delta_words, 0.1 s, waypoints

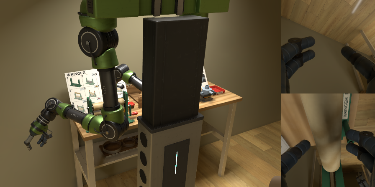R -203 684 1432, -29 95 -14, 46 0 -89, 55, tips 0 -37 145, 12 35 146, -12 36 146. L -524 765 1081, -33 94 9, -56 -12 -82, 40, tips 0 29 145, 12 -28 146, -12 -28 146. Base. Camera 840, 0 40 92, 100 -1 0

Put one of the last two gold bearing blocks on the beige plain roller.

R right 7 up 60 away 8 ccw 1 close 1t500500500i500500500m500500500 L right 0 tipaway 0 close 1t500500500i500501500m500501500 B500500500
